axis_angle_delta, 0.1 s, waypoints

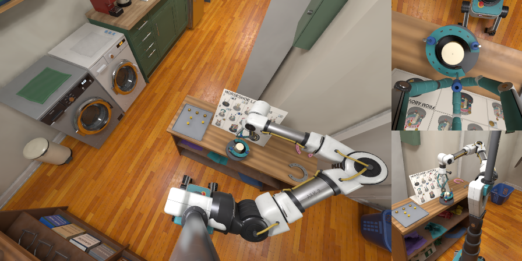R 472 -187 163, 0 0 -100, 40 92 0, 14, tips 0 -14 199, 12 7 199, -11 6 199. Base. Camera 58 7 1014, 40 11 -91, 25 -97 0

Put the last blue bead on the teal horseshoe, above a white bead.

position: 0.1 0.1 -0.3; rotation: 0.29 0.51 0.81 0.8; gripper: 0.1; thumb: 0.0 0.5 -0.1; index: -0.8 -0.4 -0.3; middle: 0.8 -0.4 -0.4
base: 0.0 -0.1 0.0
